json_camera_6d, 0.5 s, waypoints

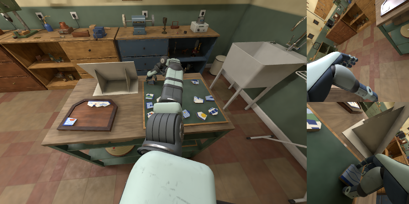R -17 -166 843, 0 64 77, -100 -2 1, 38, tips 13 5 104, 13 74 105, 5 36 62, -8 34 55. L -459 449 8, -1 64 77, 70 55 -45, 81, tips 13 10 103, 18 -89 104, 3 -90 105, -11 -90 102. Base. Head -75 50. Camera 567, 0 -64 -77
{"right": {"position": [-0.017, -0.166, 0.843], "rotation": [-0.020, 0.769, -0.639, -1.000, -0.018, 0.010], "gripper": 0.038, "thumb": [0.013, 0.005, 0.104], "index": [0.013, 0.074, 0.105], "middle": [0.005, 0.036, 0.062], "ring": [-0.008, 0.034, 0.055]}, "left": {"position": [-0.459, 0.449, 0.008], "rotation": [0.710, -0.540, 0.452, 0.704, 0.552, -0.447], "gripper": 0.081, "thumb": [0.013, 0.010, 0.103], "index": [0.018, -0.089, 0.104], "middle": [0.003, -0.090, 0.105], "ring": [-0.011, -0.090, 0.102]}, "base": [0.000, 0.000, 0.000], "head": [-1.303, 0.879]}

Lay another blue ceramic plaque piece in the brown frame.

{"right": {"position": [-0.018, -0.166, 0.844], "rotation": [-0.020, 0.768, -0.640, -1.000, -0.017, 0.011], "gripper": 0.030, "thumb": [0.013, 0.010, 0.104], "index": [0.013, 0.068, 0.105], "middle": [0.005, 0.036, 0.062], "ring": [-0.008, 0.034, 0.055]}, "left": {"position": [-0.459, 0.449, 0.007], "rotation": [0.710, -0.540, 0.452, 0.704, 0.552, -0.447], "gripper": 0.081, "thumb": [0.013, 0.010, 0.103], "index": [0.018, -0.089, 0.104], "middle": [0.003, -0.089, 0.105], "ring": [-0.011, -0.090, 0.102]}, "base": [0.000, 0.000, 0.000], "head": [-1.302, 0.879]}
